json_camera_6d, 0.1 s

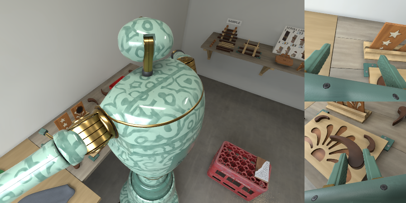R -212 25 1039, -82 50 27, -23 -72 65, 29. L -506 192 827, -66 3 75, 63 -53 57, 90. Base. Camera 1667, 3 -71 -71
{"right": {"position": [-0.212, 0.025, 1.039], "rotation": [-0.522, -0.477, -0.707, -0.229, -0.720, 0.655], "gripper": 0.029}, "left": {"position": [-0.506, 0.192, 0.827], "rotation": [-0.416, -0.847, -0.331, 0.627, -0.531, 0.571], "gripper": 0.090}, "base": [0.000, 0.000, 0.000]}

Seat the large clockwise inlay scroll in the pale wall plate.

{"right": {"position": [-0.203, 0.070, 1.045], "rotation": [-0.536, -0.450, -0.714, -0.297, -0.691, 0.659], "gripper": 0.019}, "left": {"position": [-0.506, 0.192, 0.827], "rotation": [-0.416, -0.847, -0.332, 0.627, -0.531, 0.570], "gripper": 0.090}, "base": [0.000, 0.000, 0.000]}
